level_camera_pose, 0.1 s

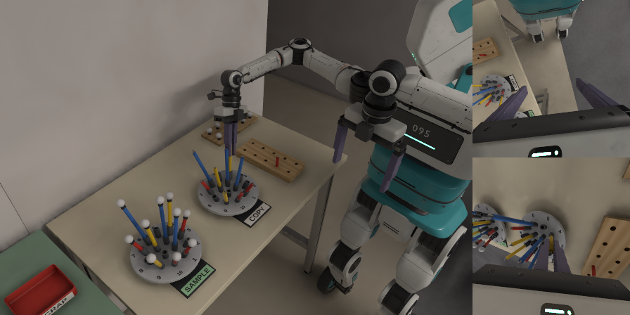R -24 861 1032, -3 90 -43, 64 35 69, 11. L 305 632 682, 0 100 0, 66 0 -75, 128. Base. Camera 988, 0 65 76, 100 0 0
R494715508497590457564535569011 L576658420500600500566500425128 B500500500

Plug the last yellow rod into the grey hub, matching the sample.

R494717507497590457564535569000
